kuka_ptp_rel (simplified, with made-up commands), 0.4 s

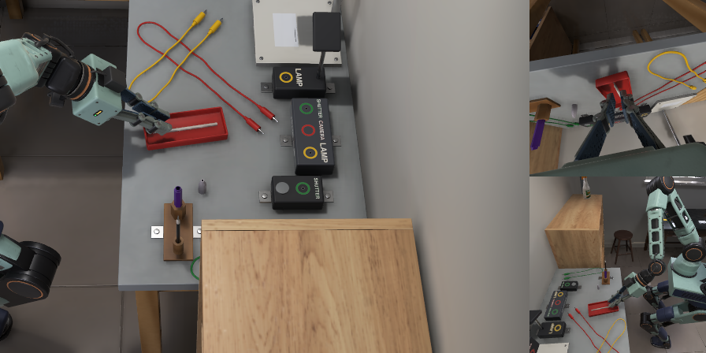R joints 11 40 69 142 -123 53 125, 390 311 45, 61 31 -73, -45 89 1, 14. Torso joints 240. Camera 719 -549 1356, -7 52 -85, 96 27 8

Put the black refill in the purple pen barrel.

PTP_REL {A1 5.43, A2 -12.92, A3 10.52, A4 -2.73, A5 24.68, A6 0.75, A7 -1.64}
